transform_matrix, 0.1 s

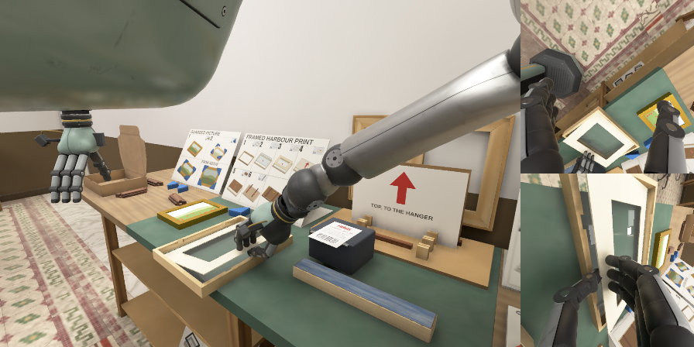R 501 -13 51, 33 59 -73, 37 63 68, 3, tips 0 -14 147, 23 7 146, 0 7 146, -23 7 146. L 458 383 191, 1 2 -100, 97 26 1, 126, tips 0 84 140, 23 -82 142, 0 -83 142, -23 -82 142. Base. Camera -51 -180 368, 94 23 -24, 24 -97 -2
right matrix: -0.868 0.369 0.333 0.501 0.497 0.633 0.593 -0.013 0.008 0.680 -0.733 0.051; gripper: 0.003; thumb: 0.000 -0.014 0.147; index: 0.023 0.007 0.146; middle: 0.000 0.007 0.146; ring: -0.023 0.007 0.146
left matrix: -0.255 0.967 0.010 0.458 0.967 0.255 0.016 0.383 0.013 0.014 -1.000 0.191; gripper: 0.126; thumb: 0.000 0.084 0.140; index: 0.023 -0.082 0.142; middle: 0.000 -0.083 0.142; ring: -0.023 -0.082 0.142
base: 0.000 0.000 0.000

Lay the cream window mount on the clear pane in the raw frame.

right matrix: -0.868 0.415 0.272 0.503 0.496 0.716 0.491 -0.010 0.009 0.561 -0.828 0.051; gripper: 0.000; thumb: 0.000 -0.011 0.145; ring: -0.023 0.008 0.146
left matrix: -0.255 0.967 0.010 0.459 0.967 0.255 0.016 0.383 0.013 0.013 -1.000 0.191; thumb: 0.000 0.083 0.140; middle: 0.000 -0.082 0.142; ring: -0.023 -0.083 0.142
